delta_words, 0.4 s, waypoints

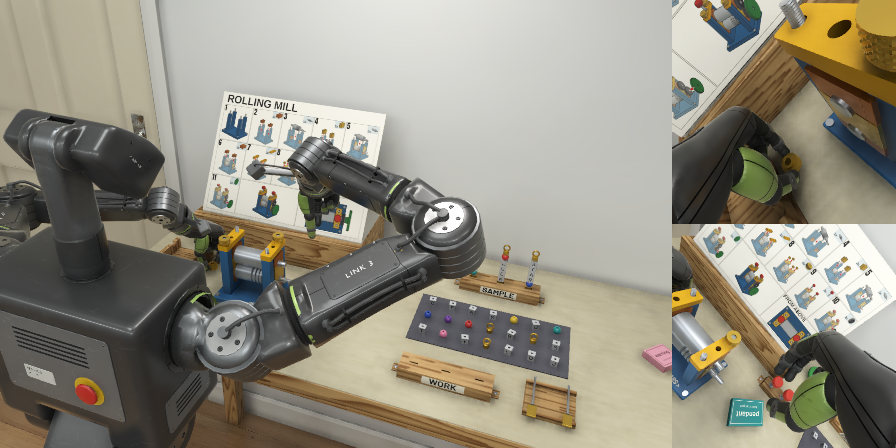R -37 602 1012, 3 100 3, 4 -3 100, 28, tips 15 26 124, 24 68 125, 6 69 125, -10 40 66, -21 39 60. L -283 800 1166, 0 100 0, -58 -1 -81, 8, tips 15 -31 124, 15 -64 125, 6 -43 65, -10 -41 57, -21 -41 52. Base. Camera 821, 1 51 86, 100 -2 0

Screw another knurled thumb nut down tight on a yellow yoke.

R left 18 up 29 near 13 tipaway 10 ccw 21 tipright 11 open 7t500496500i500504500m500503500r500500500l500500500 L right 4 up 75 near 4 tipnear 4 ccw 1 close 8t500495499i501506499m500499498r500498498l500500499 B500500500
